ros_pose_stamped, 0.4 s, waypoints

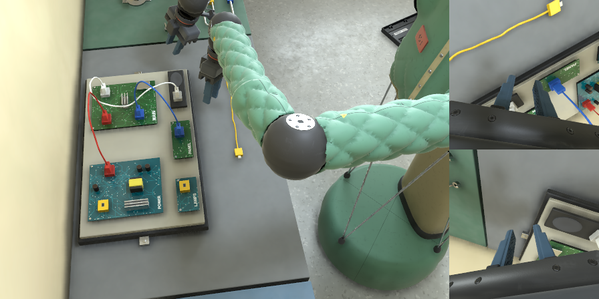R 804 -288 111, 35 -13 -93, -42 86 -28, 32. L 713 -73 107, 24 23 -94, 57 75 33, 32. Base. Camera 786 827 1131, -7 -57 -82, -99 13 -1
right_pose: {position: {x: 0.8039, y: -0.2885, z: 0.1114}, orientation: {x: -0.238, y: 0.952, z: -0.110, w: 0.159}}
right_gripper: {position: 0.0318}
left_pose: {position: {x: 0.7133, y: -0.0734, z: 0.1065}, orientation: {x: 0.320, y: 0.933, z: 0.149, w: 0.075}}
left_gripper: {position: 0.0318}
base: {forward: 0.0000, left: 0.0000, turn_left: 0.000}

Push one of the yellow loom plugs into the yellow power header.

right_pose: {position: {x: 0.7221, y: -0.3433, z: 0.1078}, orientation: {x: -0.401, y: 0.897, z: -0.184, w: -0.002}}
left_pose: {position: {x: 0.6898, y: -0.0235, z: 0.0982}, orientation: {x: 0.469, y: 0.851, z: 0.222, w: -0.080}}
